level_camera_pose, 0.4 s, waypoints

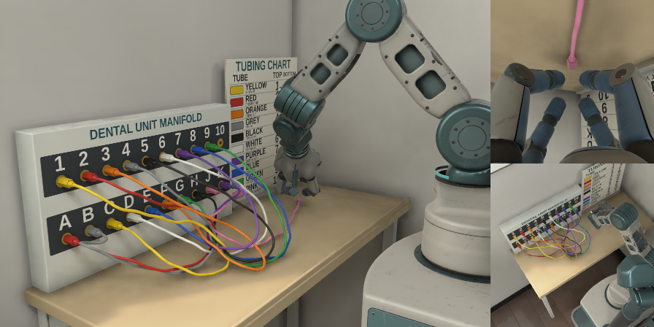R 135 333 1203, 12 71 70, -61 -50 62, 32, tips 0 -26 158, 25 0 158, 0 26 157, -26 0 158. Camera 1212, 0 23 97, 100 1 0
R534583551512571570439450562032t500500500i500500500m500500500r500500500

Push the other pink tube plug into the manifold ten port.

R534589553513571570439450562032
